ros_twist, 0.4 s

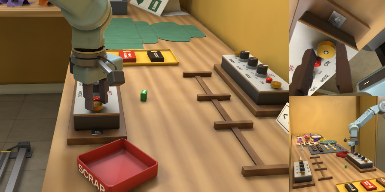R 550 -125 81, 0 0 -100, -71 -70 0, 31. Camera 572 -776 398, 12 90 -42, 99 -12 3

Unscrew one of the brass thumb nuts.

twist: {linear: {x: -0.013, y: 0.018, z: 0.016}, angular: {x: 0.00, y: -0.01, z: -1.53}}
gripper: {position: 0.031}
